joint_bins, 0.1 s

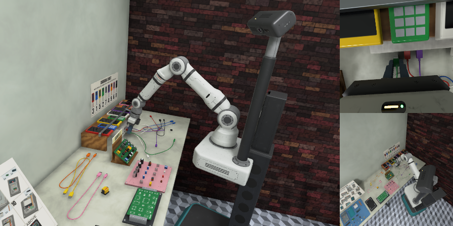R joints -7 50 96 7 22 -18, 675 81 832, 22 7 -97, 32 -95 0, 15. Torso joints 532. Base. Camera -156 1207 1549, 40 -84 -37, -87 -47 12

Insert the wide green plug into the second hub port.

128 129 126 127 129 129 1 128 128 128 128
